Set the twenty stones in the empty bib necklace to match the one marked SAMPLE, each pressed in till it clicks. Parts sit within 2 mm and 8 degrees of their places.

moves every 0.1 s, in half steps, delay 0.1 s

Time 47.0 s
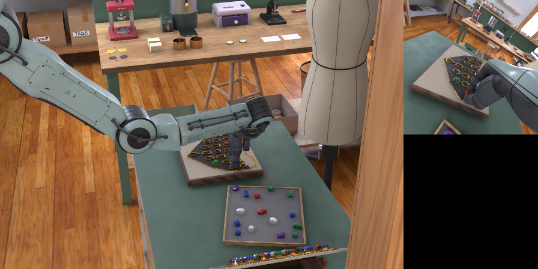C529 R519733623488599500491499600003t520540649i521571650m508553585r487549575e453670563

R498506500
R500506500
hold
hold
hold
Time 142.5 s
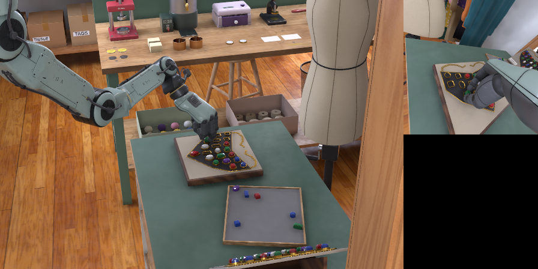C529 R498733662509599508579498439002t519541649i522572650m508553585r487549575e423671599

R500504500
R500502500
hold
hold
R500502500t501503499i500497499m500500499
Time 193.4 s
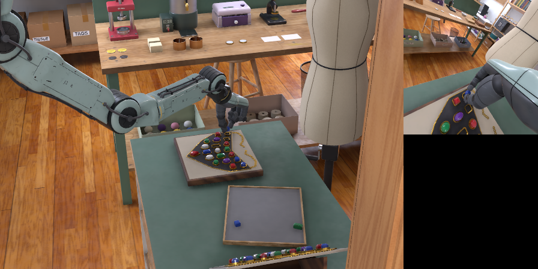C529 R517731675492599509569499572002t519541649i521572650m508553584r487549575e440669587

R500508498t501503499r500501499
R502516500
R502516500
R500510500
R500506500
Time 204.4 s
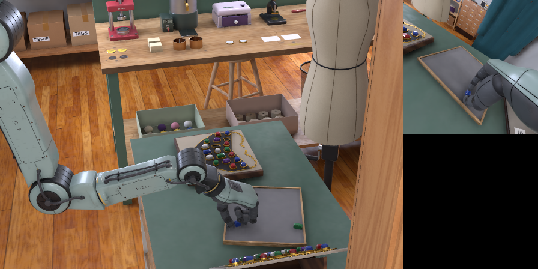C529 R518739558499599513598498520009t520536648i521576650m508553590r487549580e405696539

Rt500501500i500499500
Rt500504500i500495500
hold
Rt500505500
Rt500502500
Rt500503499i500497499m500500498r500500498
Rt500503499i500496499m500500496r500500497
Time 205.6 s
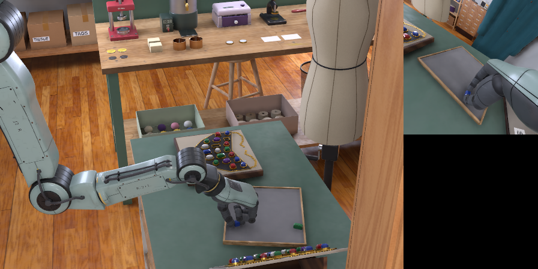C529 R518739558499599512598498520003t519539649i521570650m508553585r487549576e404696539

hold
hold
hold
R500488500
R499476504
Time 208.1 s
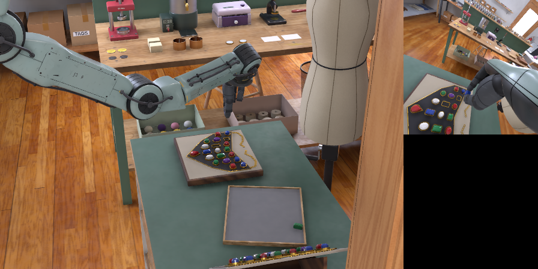C529 R516708662487599500497499600003t519539648i521570650m508553585r487549575e457655585

hold
hold
R500498498
Rt501503500
R500506500
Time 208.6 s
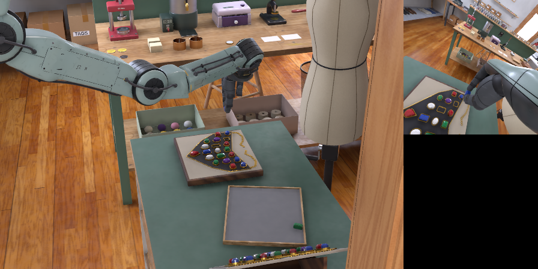C529 R516707666488599500492499600003t519539648i521570650m508553585r487549575e459650588

R500520500e500518500
R500536500e500536500
R500548500e500544500
R500550500e500540500
R500540500e500538500
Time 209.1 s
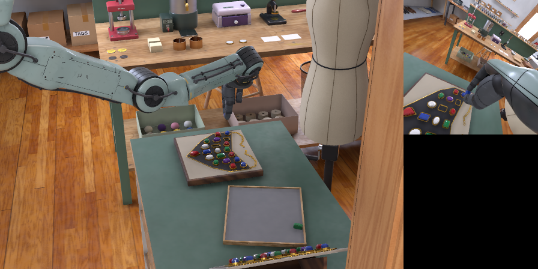C529 R516714666488599500492499600003t520539649i521570650m508553585r487549575e459656588

R500536500e500538500
R500536500e500538500
R500536500e500538500
R500534500e500538500
R500526500e500538500
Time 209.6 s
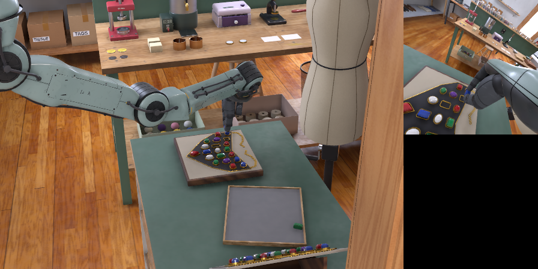C529 R516726666488599500492499600003t520540649i521570650m508553585r487549575e459666588

R500512500e500526500
hold
hold
hold
hold
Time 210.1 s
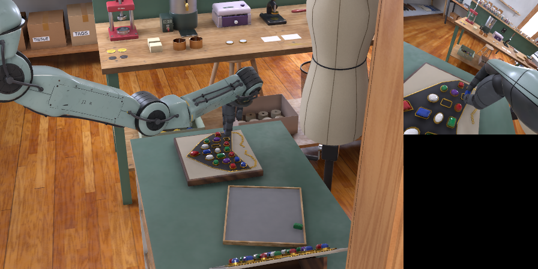C529 R516729666488599500492499600003t520540649i521570650m508553585r487549575e459672588

R500516500
R502528500
R502522500
R500512500
R500508500
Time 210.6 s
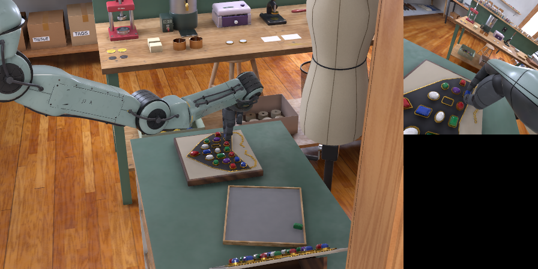C529 R516733666487599500492499600003t520539649i521570650m508553585r487549575e460671588

R500506498
hold
hold
R500500500
hold
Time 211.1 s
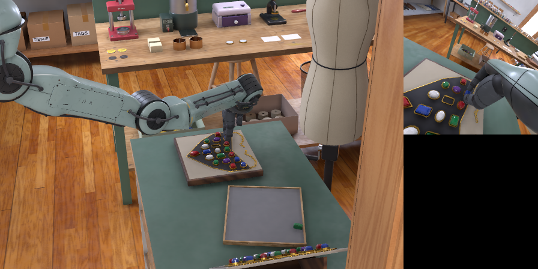C529 R516734666488599500492499600003t520540649i521570650m508553585r487549575e460671588

Rt500502499i500498499
R500502500t500501500i500499500
Rt500499500i500501500
hold
R500498500t500499500i500501500
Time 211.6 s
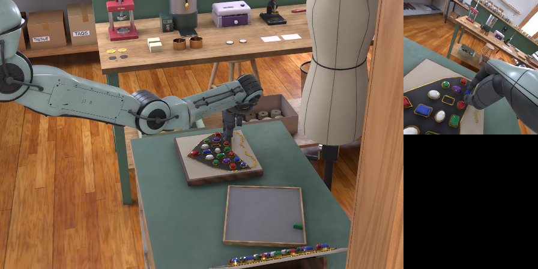C529 R516734666488599500492499600004t520539649i521571650m508553585r487549575e460671588

R500494500t500499500i500501500
R500488500t500497500i499503500
R500480500t500496500i499506500m500500502r500500501
R500478498500500498500r500500503
R499482484491500488500m500500503r500500504
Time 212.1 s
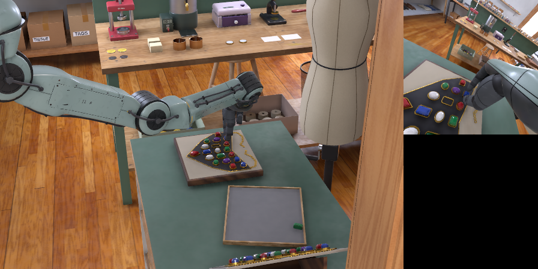C529 R516732666488599500492499600008t520536649i521574650m508553585r487549575e460671588

R498490472481498475500
R497498476481498479500i500501500m499500502
R498506490m499500502
R502514498498500498500
R502518500
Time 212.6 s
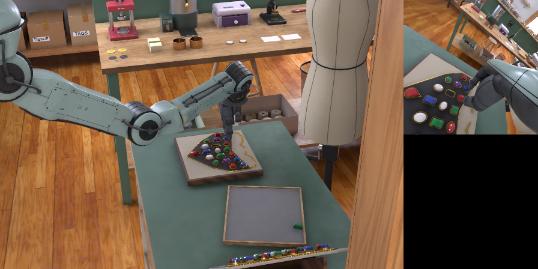C529 R516730661501600490492510599012t520534649i521577650m508553589r487549579e454679587

R500522498
R499530496
R501534496
Ri499503501
Ri499505502
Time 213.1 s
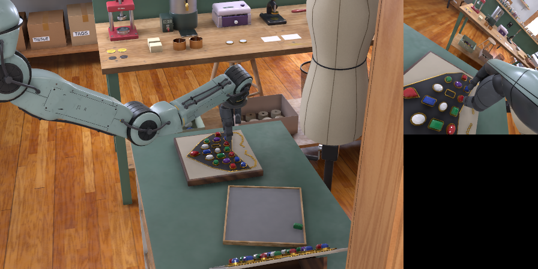C529 R516731662502600492492508599010t520534649i521575649m508553589r487549579e454679587

hold
Ri498507502
R501520494
R501506494i498508502
R501490496
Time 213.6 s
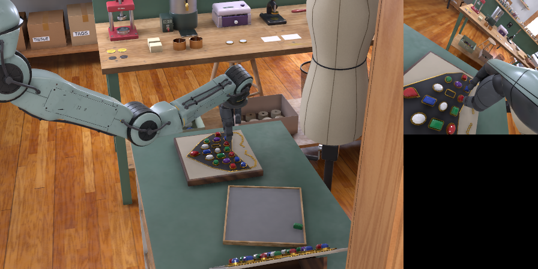C529 R516731662501600492492508599011t519534649i521576650m508553589r487549579e454679587

R502474498i499507502
R487470499498496498500i500501500
R466482493500490498500i500497499
R460498492500490500500
R468508494498492502500i500497499
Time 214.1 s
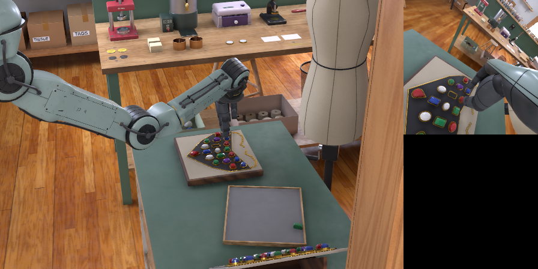C529 R512726660503600491488510599013t519534649i520580651m508553590r487549579e452681586

R481512498498494502500
R492514500
R498514498
R500514498500500500500
R500514500
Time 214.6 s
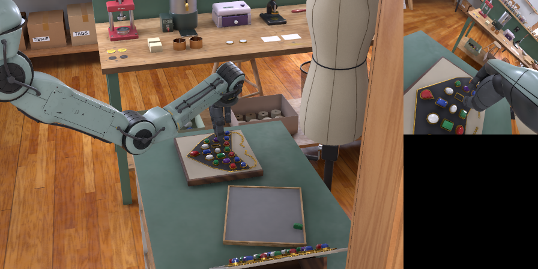C529 R508730660502599490484510598012t519534649i520578650m508553589r487549579e450684585

R500518500
R500522500
R500532498
R501534496i500503501
R501534494
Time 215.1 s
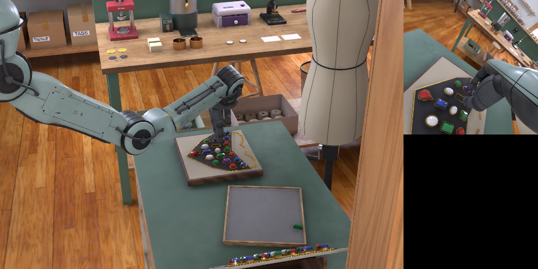C529 R508731661503600492484508598010t519534649i521574649m508553589r487549579e449685585

Ri499506502
hold
Ri498508503
R500524492i498509503
R500508492i498510503
R499492496
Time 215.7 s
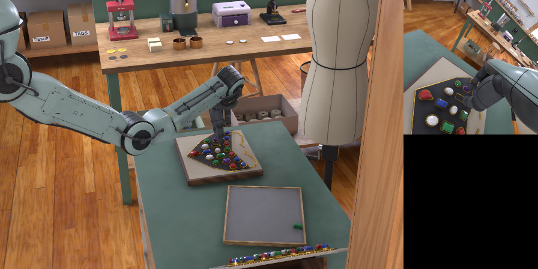C529 R508731660502600492484508598011t519534649i521576650m508553589r487549579e449685585

R500478500i499508501
R501472514i500502500
R503480534i501496499
R507494542
R508506537i500496499
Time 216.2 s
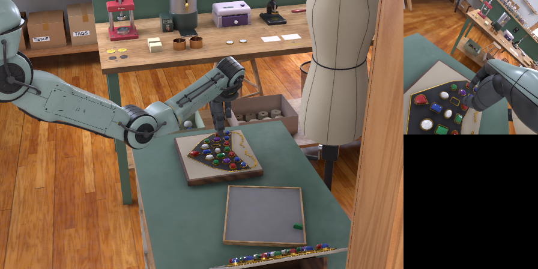C529 R509726664502599490484510598014t519534649i520581651m508553589r487549579e451682588

R505512524
R502510508
R500512500
R500514498
R500516498
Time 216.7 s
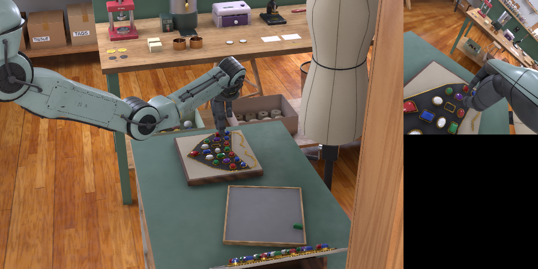C529 R510729669502599490484510598012t519534649i520578650m508553589r487549579e452677591

R500518500
R500522500
R500532498
R501536496
Ri499504501
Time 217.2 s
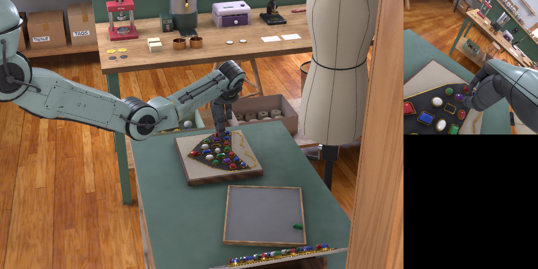C529 R510731670503600492484508598010t519534649i521574649m508553589r487549579e452677591

R500534492i499505502
Ri499507502
hold
R500524492i499508503
R500508492i498509503
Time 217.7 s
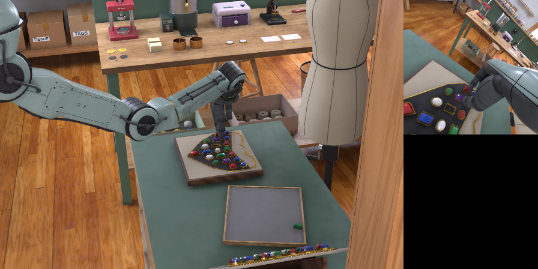C529 R510731669503600493484508598010t520534649i521575649m508553589r487549579e452677591

R499492496
R500478498i499507501
R513472503i500502500
R532480506i501497499
R538494506i500496499
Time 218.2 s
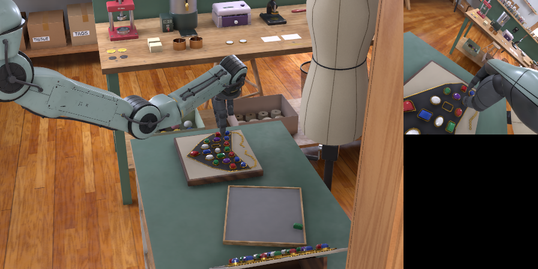C529 R512727669502600490484510598014t520534649i520582651m508553590r487549579e453676591

R534504505i500496499
R521510504
R507512503
R500512500
R498512500
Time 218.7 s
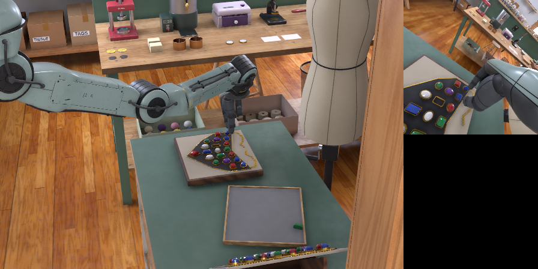C529 R518729670502599490484510598012t519534649i521578650m508553589r487549579e459666594

R500516500
R500520500
R500522500
R499532496
R501536496i500503501
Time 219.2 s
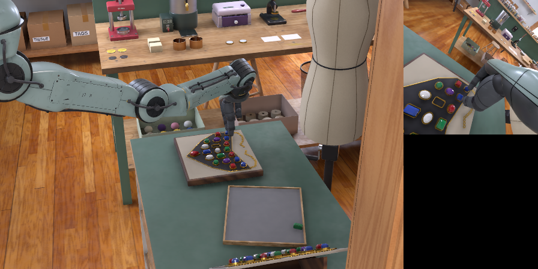C529 R518731671503600491484509598011t519534649i521575649m508553589r487549579e459666594

Ri499504501
R500534492i499506502
hold
Rt500501500i499508502
R500524492t500503500i499502502
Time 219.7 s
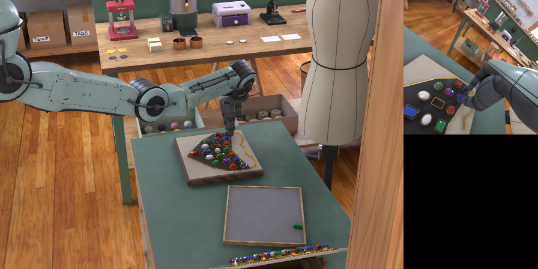C529 R518731671503600493484508598010t519534649i521574649m508553589r487549579e459665594

R500508492t500509498i500496499m500500499r500500499
R501492494t502520494i503484495m500500496r500500497
R501478496t500501500i500499500m500499500r500500501
R506468478498502500500t500494502m500500502
R514480450500506502500t499490503m500500502
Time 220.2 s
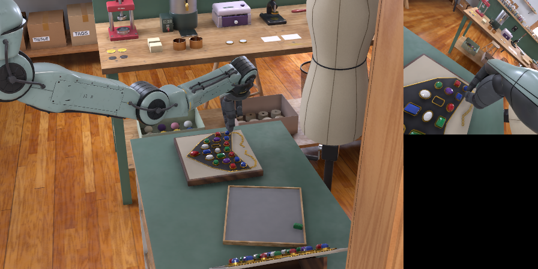C529 R518728670502600491485510598000t520545647i522568648m508552588r487549578e459667594

R528492417502512502500m500500501
R539500392503516504500
R544502379501518506500i500501500
R544500377501520506500
R542500377503520505500
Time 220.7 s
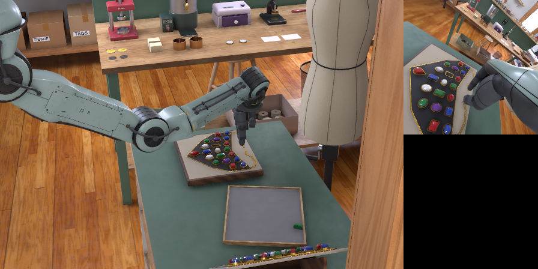C529 R527726644498600493498507600006t520538649i521574650m508552590r487549580e459679579

R540502377503518505500
R542502375503518504500
R544502375503518504500
R542500377503518505500
R542500379503518504500
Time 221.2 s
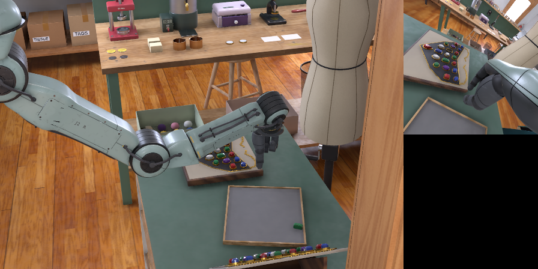C529 R539726610494600498515503599006t520538649i521574650m508552590r487549580e461686560

R542502377503518504500
R542502377503518504500
R542502377503518504500
R540506377503518504500
R538514386502516502500
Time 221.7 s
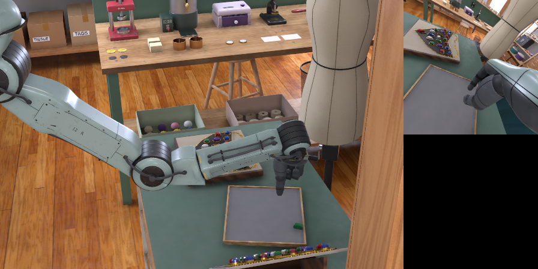C529 R550727576490599503532500595006t520538649i521574650m508552590r487549580e466684543

R534524399502514502500
R527530423502512500500
R518528449500508500500
R509520474
hold
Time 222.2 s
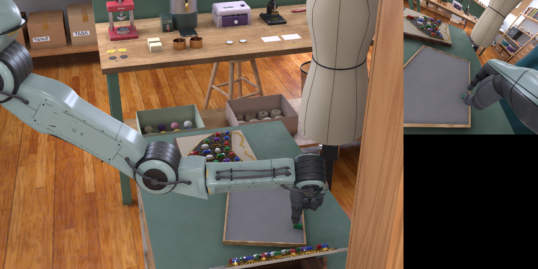C529 R558733554489599507542499591006t520538649i521574650m508552590r487549580e470677530

hold
R500500502
hold
hold
R500504500
R500512498
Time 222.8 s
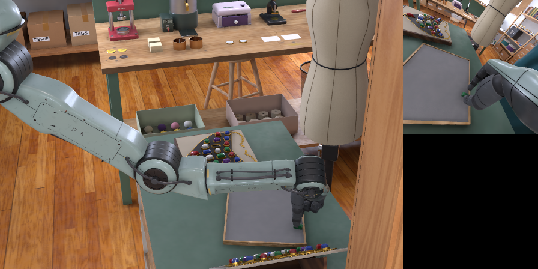C529 R558734554489599506542499591006t520538649i521574650m508552590r487549580e471677530

R500518498
R500520498
R500518500
R500516500
hold
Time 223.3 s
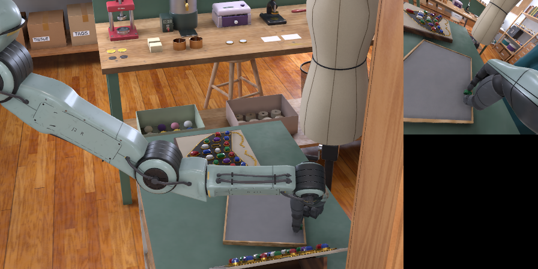C529 R558739553489599506542499591006t520538649i521574650m508552590r487549580e471676530

R500504500
hold
hold
Rt500501500i500499500
Rt499504500i500496500
hold
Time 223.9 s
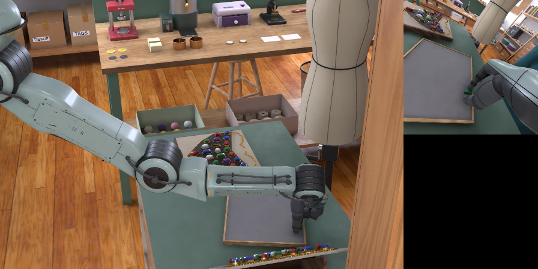C529 R558739553489599506542499591006t520538649i521574650m508552590r487549580e471676530

R498504500502500500500t499505500i500496500
Rt500504499i500497499m500500499r500500499
Ri500497499m500500497r500500497
R500504502t500504499m500500496r500500496
R500500502i500498500
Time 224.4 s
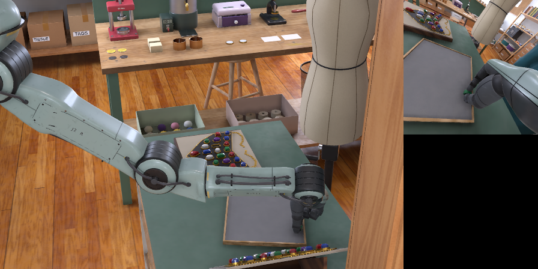C529 R558739553490599507542498591001t519541649i522569650m508552589r487549579e471677529

R500498502m500500497r500500498
R500494502
R498490500
R498492500
hold
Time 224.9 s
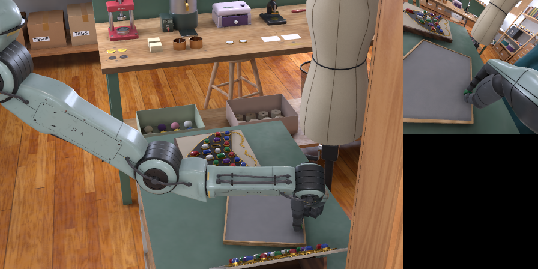C529 R558738553489599507542498591000t519542649i521570650m508553585r487549576e471677529

hold
R500498500
R500488500
R497480505
R487478525500496500500
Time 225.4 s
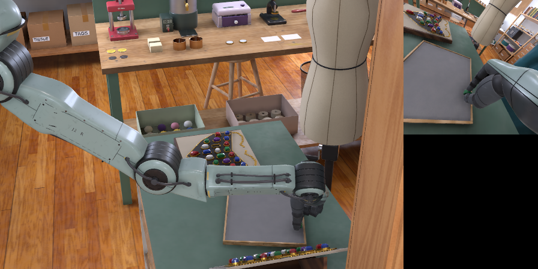C529 R558737553490599507542498591000t519542649i521570650m508553584r487549575e470677529

R474484552500492500500
R461492579500488500500
R453498600500484500500
R447500607500482500500
R447500609500482502500
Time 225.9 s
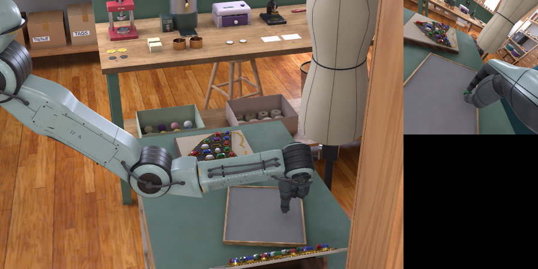C529 R550733570490599506534498594000t519542649i521570650m508553584r487549575e465685538

R447500607500484502500
R448498607500484502500
R448488605500484502500
R448478605502484500500
R448480605502482500500
